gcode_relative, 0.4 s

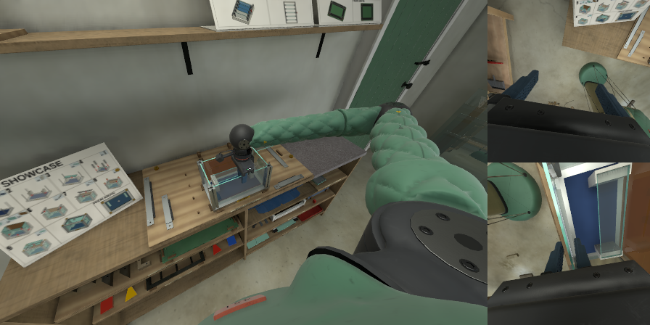R 543 -238 1011, 0 0 -100, 100 0 0, 22. L 496 602 1434, 0 0 -100, 0 -100 0, 110. Base. Head -27 43. Camera 133 -35 1537, 64 -33 -69, -45 -89 0

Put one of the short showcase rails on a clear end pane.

T1 G91 G1 X-5.6 Y-61.7 Z52.7 A0.0 B0.0 C0.0 S45.0
T2 G91 G1 X-0.1 Y0.5 Z-0.2
